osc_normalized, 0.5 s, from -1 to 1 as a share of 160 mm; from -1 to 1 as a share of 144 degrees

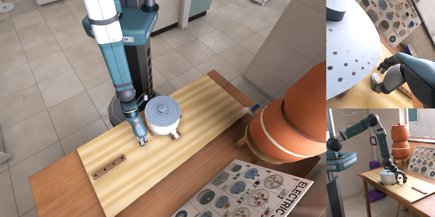R 495 261 44, 8 -10 -99, 77 64 0, 41, tips 15 20 124, 24 76 125, 6 75 125. Base. Camera 732 419 748, -51 -10 -86, -23 97 2

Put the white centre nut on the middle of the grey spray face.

[-0.002, -0.004, -0.056, 0.000, 0.000, 0.000, 0.13, 0.000, 0.016, 0.000, 0.000, -0.012, 0.000, -0.005, -0.015, 0.000, 0.000, 0.000, 0.000]
